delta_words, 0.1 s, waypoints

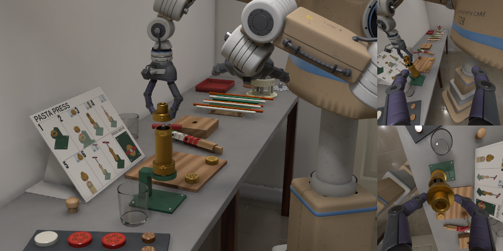R -74 403 1355, 0 100 0, -83 0 56, 51, tips 0 -33 146, 0 34 146. L 130 224 1026, 14 38 92, 98 6 -17, 126, tips 0 75 146, 0 -74 147. Base. Camera 1583, 0 31 95, 100 0 0

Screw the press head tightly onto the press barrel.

R right 3 down 3 near 12 tipaway 0 close 15t500525492i500463487 L left 1 away 1 tipaway 0 B501501501
